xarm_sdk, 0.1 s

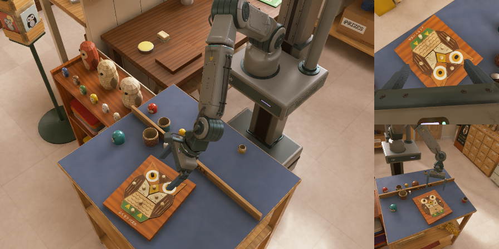R 700 138 145, 49 -29 -82, -50 -87 0, 110. Camera 1076 624 1144, -43 -45 -78, -73 68 1
arm.set_servo_cartesian([699.7, 137.7, 145.5, 179.8, -34.9, -29.9])
arm.set_gripper_position(847)

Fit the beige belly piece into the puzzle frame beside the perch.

arm.set_servo_cartesian([688.7, 139.1, 145.0, 180.0, -34.3, -27.6])
arm.set_gripper_position(850)
